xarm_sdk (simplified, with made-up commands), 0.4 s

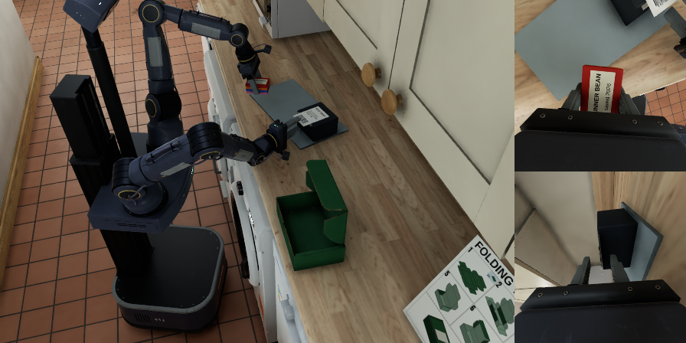R 578 154 83, 64 77 0, -1 1 -100, 36. L 416 318 132, 28 -3 -96, -9 -100 0, 57. Base. Camera 653 -1209 1164, -12 71 -69, 99 13 -5
right.set_servo_cartesian([577.7, 153.9, 82.5, -90.0, 0.7, -39.6])
right.set_gripper_position(276)
left.set_servo_cartesian([416.1, 317.9, 132.1, 179.8, -16.3, -4.9])
left.set_gripper_position(444)
base.move(0.0, 0.0, 0.0)

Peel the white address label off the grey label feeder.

right.set_servo_cartesian([591.6, 170.6, 82.7, -89.8, 0.1, -39.7])
right.set_gripper_position(0)
left.set_servo_cartesian([416.1, 318.1, 132.3, 179.8, -16.3, -4.9])
left.set_gripper_position(399)
base.move(-0.1, 0.2, 0.0)
